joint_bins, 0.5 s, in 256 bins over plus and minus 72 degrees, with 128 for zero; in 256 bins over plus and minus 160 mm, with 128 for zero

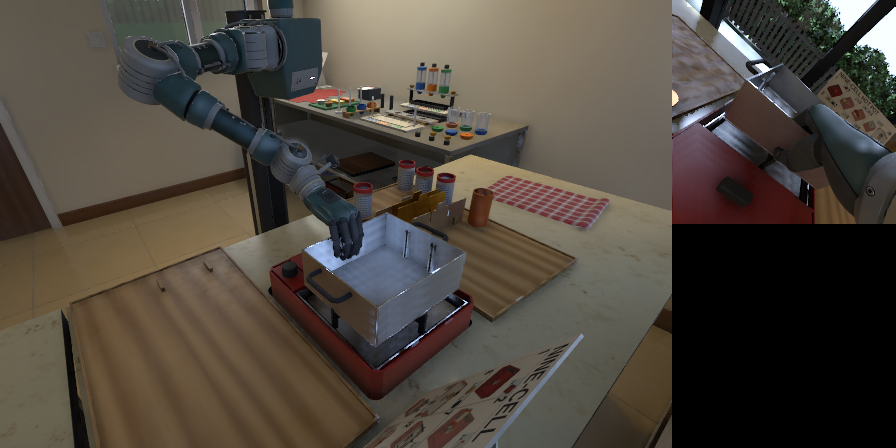R joints 88 82 -123 108 5 -34 95, 523 -407 862, 28 -7 -96, 94 -18 29, 1, tips 17 38 124, 21 55 126, 2 53 125, -13 52 122, -28 53 109. Torso joints 712. Base. Camera 831 -929 1277, -47 72 -50, 84 54 -2

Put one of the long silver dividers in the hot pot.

140 137 135 137 157 123 96 64 127 120 128 128 137 128 129 139 128 128 138 127 128 138 128 128 128 128 128
